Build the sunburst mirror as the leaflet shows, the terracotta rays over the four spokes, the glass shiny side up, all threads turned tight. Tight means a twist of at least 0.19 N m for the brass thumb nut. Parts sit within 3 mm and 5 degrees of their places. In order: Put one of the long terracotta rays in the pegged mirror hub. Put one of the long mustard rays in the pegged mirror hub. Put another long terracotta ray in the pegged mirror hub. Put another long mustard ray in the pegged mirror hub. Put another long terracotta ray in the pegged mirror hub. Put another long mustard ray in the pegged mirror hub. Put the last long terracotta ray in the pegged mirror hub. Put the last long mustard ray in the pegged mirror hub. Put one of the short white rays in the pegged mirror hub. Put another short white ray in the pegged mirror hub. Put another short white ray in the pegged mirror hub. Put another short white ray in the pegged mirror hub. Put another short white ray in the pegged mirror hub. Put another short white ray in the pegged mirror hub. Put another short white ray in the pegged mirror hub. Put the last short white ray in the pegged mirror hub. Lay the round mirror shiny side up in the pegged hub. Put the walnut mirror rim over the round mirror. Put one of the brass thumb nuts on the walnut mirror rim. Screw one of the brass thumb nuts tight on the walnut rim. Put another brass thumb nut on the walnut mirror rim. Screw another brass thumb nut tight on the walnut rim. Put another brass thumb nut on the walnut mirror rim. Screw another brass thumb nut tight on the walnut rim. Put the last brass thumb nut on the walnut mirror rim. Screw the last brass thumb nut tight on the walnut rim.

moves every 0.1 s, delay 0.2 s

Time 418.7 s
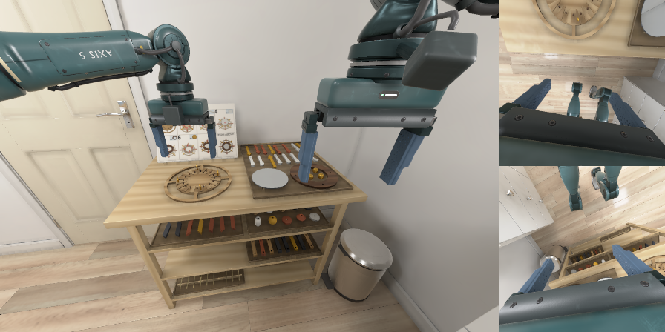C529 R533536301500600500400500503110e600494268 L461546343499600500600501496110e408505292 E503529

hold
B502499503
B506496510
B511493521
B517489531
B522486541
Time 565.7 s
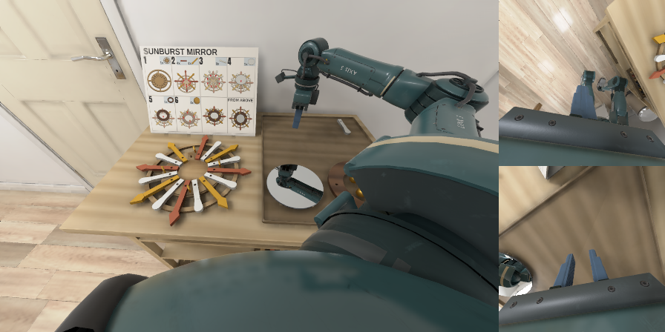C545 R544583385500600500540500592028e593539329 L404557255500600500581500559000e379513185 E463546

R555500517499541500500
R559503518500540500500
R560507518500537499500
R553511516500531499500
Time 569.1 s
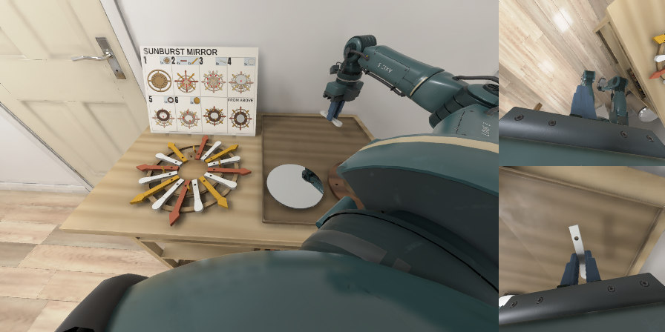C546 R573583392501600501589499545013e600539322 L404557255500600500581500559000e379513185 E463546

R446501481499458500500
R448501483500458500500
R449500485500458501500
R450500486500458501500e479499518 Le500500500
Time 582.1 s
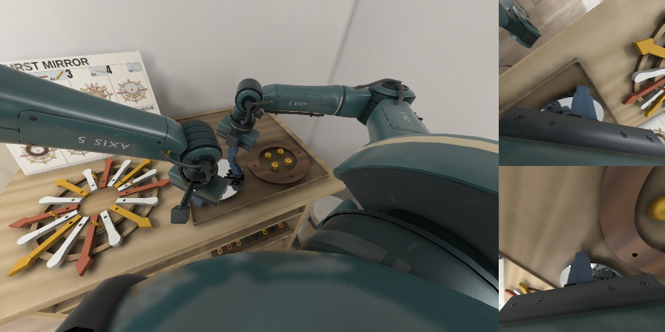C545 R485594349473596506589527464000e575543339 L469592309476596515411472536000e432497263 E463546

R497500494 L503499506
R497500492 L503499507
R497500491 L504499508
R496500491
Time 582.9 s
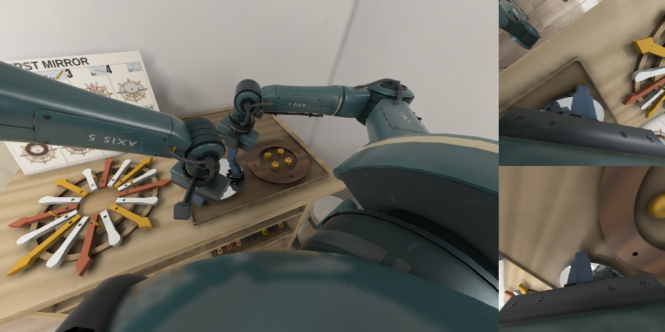C545 R485593349474596508589528464000e575542339 L469592309475596512411472536000e433498264 E463546

R496482490497499501500 L503480508503502498500
R494476489 L500474508
R484476488497501501500 L487474508504503498500
R472480487497503501500 L474477508504506498500
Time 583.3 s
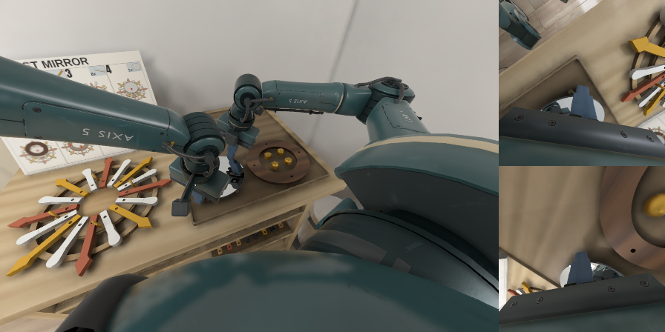C545 R485589349474596509589527463000e575541339 L469588309475596512411472537000e432497262 E463546

R464487486497505501500 L464484508503508498500
R460494486497506502500 L460491508503509498500
R459498485497506502500e460497509 L459496507504509498500
R459499484497506502500e461496507 L459497507504509498500
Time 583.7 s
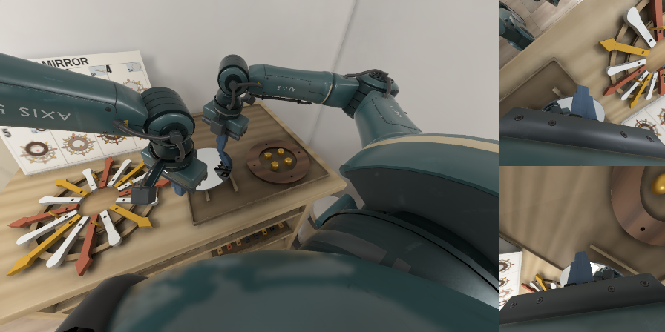C545 R477581348475596511586527457000e565539343 L457580309476596514414473542000e421493256 E463546

R459499484497506502500 L459497507504509498500
R459499485498505502500 L461497508504509498500
R462498486498504502500 L467497507503507499500
R468498486497503502500 L474497506503506499500e485503486
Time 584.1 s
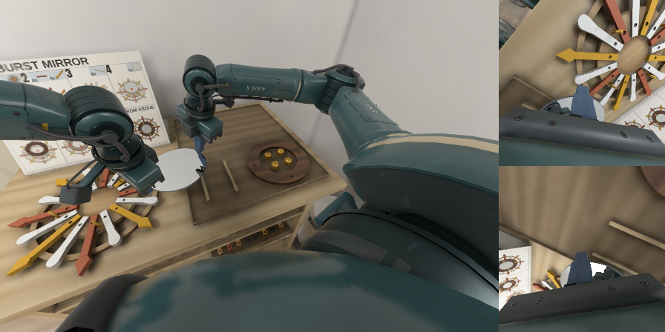C545 R461581345476596513580527447000e549538346 L437579309478596516419473552000e407495246 E463546

R476499488 L484497507e490501490
R483499489498499503500 L493497507e494501494
R488499490 L500498507503502498500e497501497
hold
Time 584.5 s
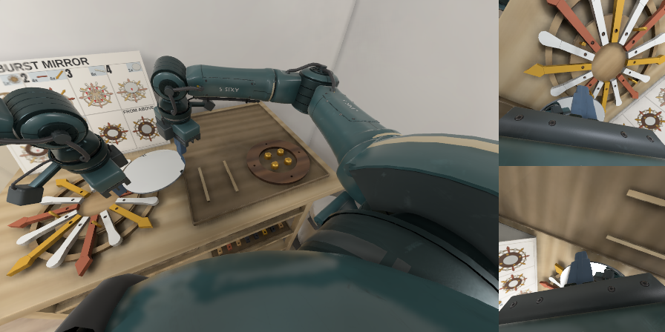C545 R450581343478596515576527441000e536537346 L423579309479596518423473558000e400497240 E463546

hold
hold
B501502501
B503508504
B505515508
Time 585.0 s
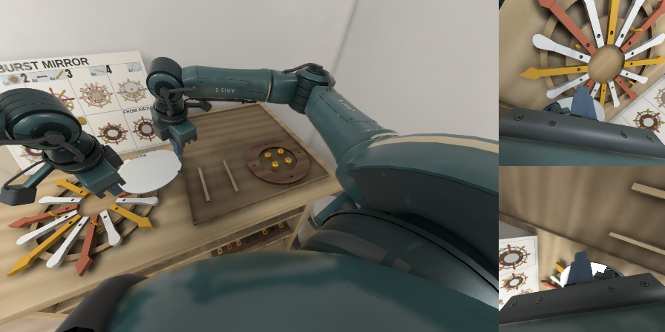C545 R448581343477596515576527441000e535537346 L422580309479596518424473558000e399497239 E463546

B507523511
B509528513
B510530515
B510530515
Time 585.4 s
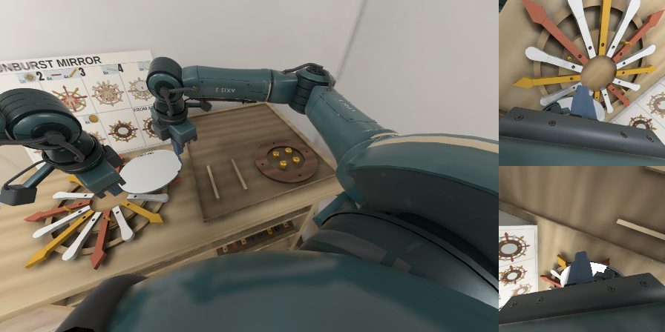C546 R444579341477596515577528442000e530535344 L417578306479596517423473557000e395495236 E463546

B509528514
B508524512
B506518509
B503510504
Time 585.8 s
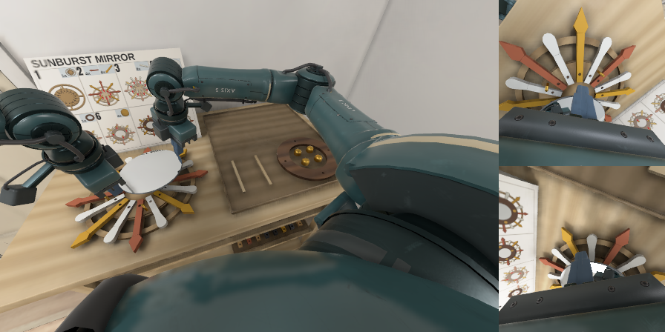C547 R446583341477596515576527442000e533539344 L420582306479596517423473558000e398499237 E463546

hold
hold
hold
hold
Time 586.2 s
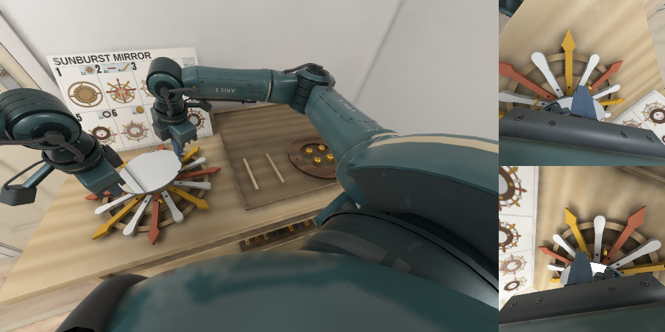C546 R451580342477596515576527441000e538536345 L424579308479596518423473558000e402496238 E463546

hold
R494500490 L507499506
R494503489 L506501505
R494503489 L506502505
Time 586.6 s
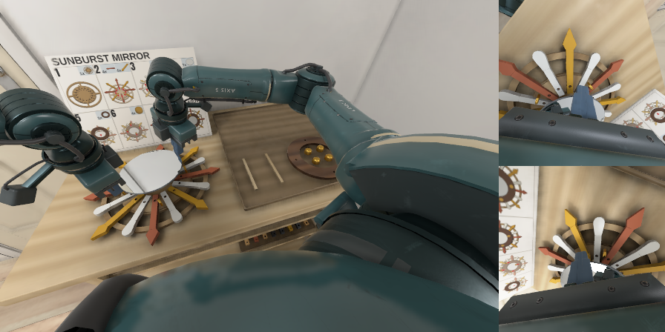C546 R452584345477596515576528441000e539540347 L426583311479596518424473559000e403500241 E463546

R494502489
L507499506
hold
hold
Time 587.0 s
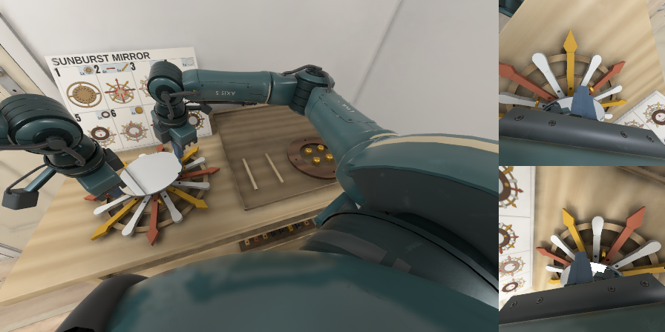C546 R452586344477596515576527441000e539541347 L425584310479596518424473558000e402501241 E463546

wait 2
R493503490 L505502507
R492509490 L504507506
R492513490 L505510506
R494514490497499502500 L506511506
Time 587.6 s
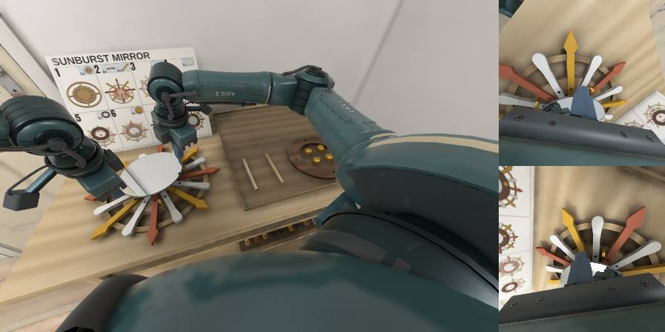C546 R452587344477596515576528441000e539542347 L425585310479596518424473558000e402501241 E463546

R495513491 L506512507
R494511491 L506510507
R494508491 L506507507
R494505491 L507504506
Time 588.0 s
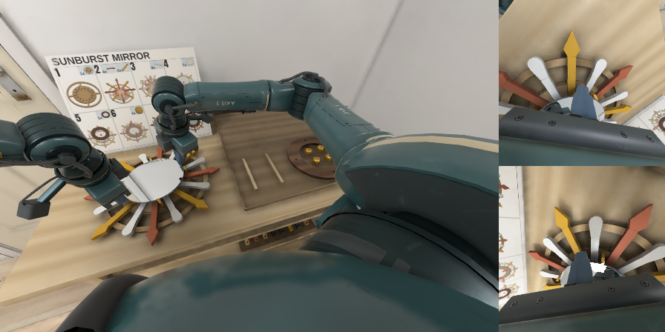C546 R452593344477596515575527440000e539544347 L425591310479596518424473559000e402504243 E463546

L507503506
R494501491
hold
hold
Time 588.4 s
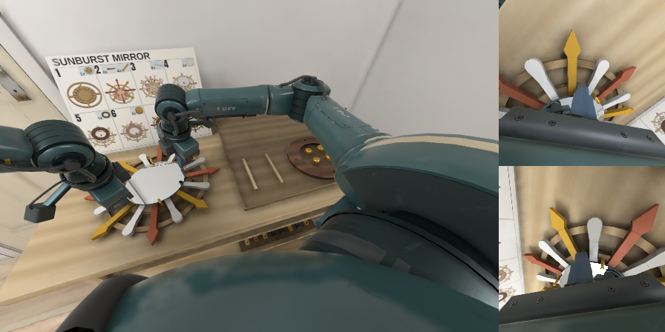C546 R452596344477596515575527440000e539546347 L425593310479596518424472558000e401505244 E463546

R494501491
hold
R494502491
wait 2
R496502494498498501500 L505503505
R497501496499499501500 L503503503501501499500
R498501497 L502502502
R499500499499500500500 L500501500500500500500
R500500500 L499501499
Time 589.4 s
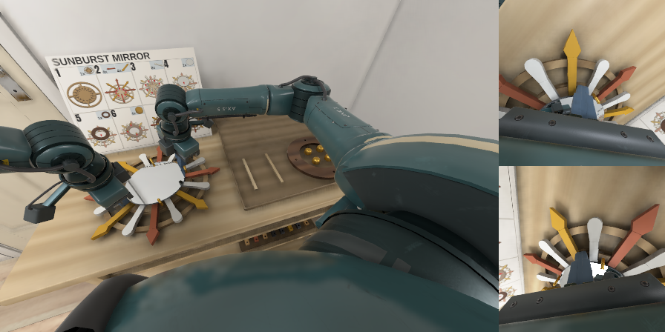C546 R452596344477596516575528440000e539546348 L425593310479596519424472558000e401505244 E463546

R501499501 L499499498
R502494502500500500500 L499493498
R503486501500500500540 L499485498
R509476501500499500540 L496476491500499499500
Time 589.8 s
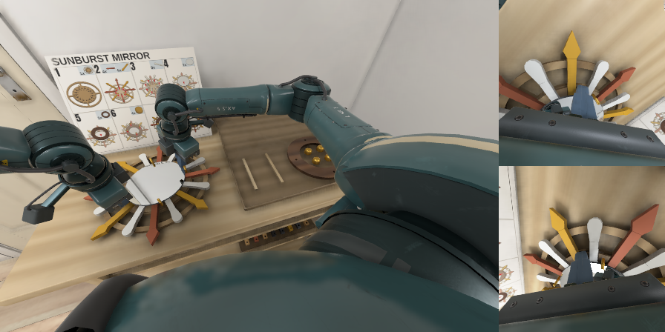C546 R452596344477596515575527440000e539546347 L424593310479596519424472558000e401504243 E463546

R520471502500496499540 L492469482499497499500
R539479503499490497540 L487474467498493497500e490485464
R556490503498485496538 L482483454496490495500
R565498503497481495500 L480490449495488494500
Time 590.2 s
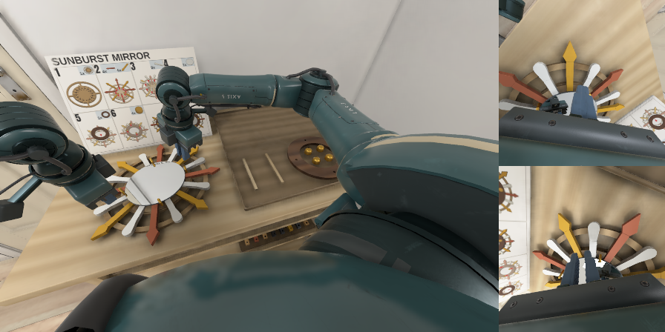C546 R457586345477596515577527442016e543542348 L422583305479596518422473557000e399500236 E463546

R567501503497477494500 L481493448495486494500e479509449
R567503503498475493500 L481495447496485493500e478519446
R567503503499474492500 L480494447496485492500e479529443
R568503503499474491500 L480494448496485493500e484533442
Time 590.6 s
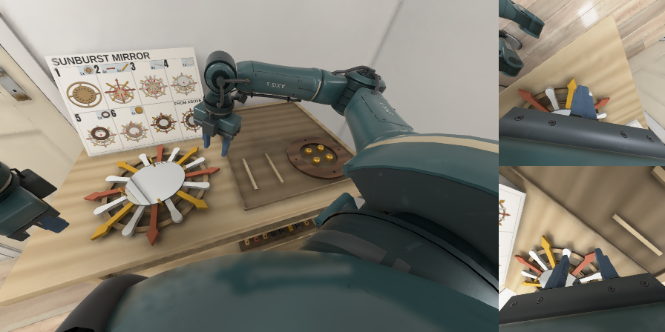C546 R483584346481598506592520465052e568541345 L414577284485598509412482543000e391499215 E463546

R568503504500475492500 L481495449496486493500e490536443
R567504505501476493500 L482495452497488494500e497534446
R565506504501479493500 L483495458498491495500
R557509504501484494500 L488497470498494497500
